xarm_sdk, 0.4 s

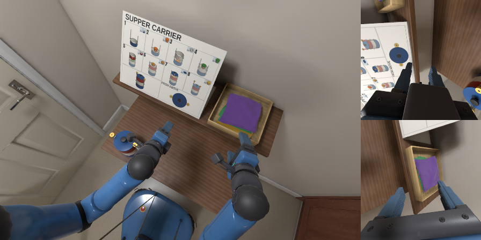R 526 -158 460, 75 21 -63, 64 0 77, 75. L 491 103 376, 80 11 -59, -60 23 -77, 41. Base. Camera 293 -51 1037, 36 17 -92, 47 -88 2
right.set_servo_cartesian([526.4, -157.8, 460.2, 129.2, -7.8, 99.0])
right.set_gripper_position(675)
left.set_servo_cartesian([491.3, 102.8, 376.5, -127.6, 14.2, -93.1])
left.set_gripper_position(366)
base.move(0.0, 0.0, 0.0)

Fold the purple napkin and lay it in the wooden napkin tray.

finish()
